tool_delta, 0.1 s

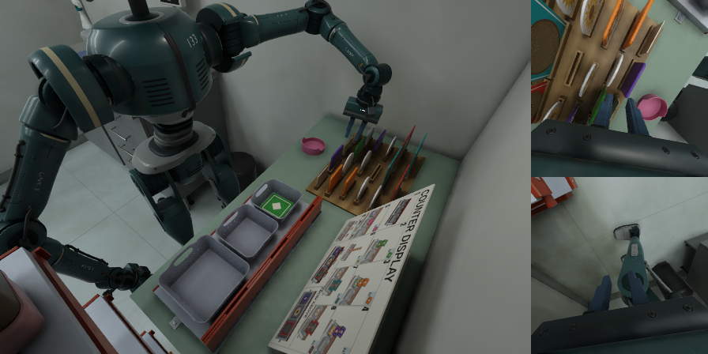R -446 943 404, 23 91 34, -71 -8 69, 30. L 283 545 732, -15 99 -4, -91 -12 39, 24. Base. Camera 1509, -2 71 70, 100 3 0

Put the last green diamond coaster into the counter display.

R500500500 L473482494507493516500
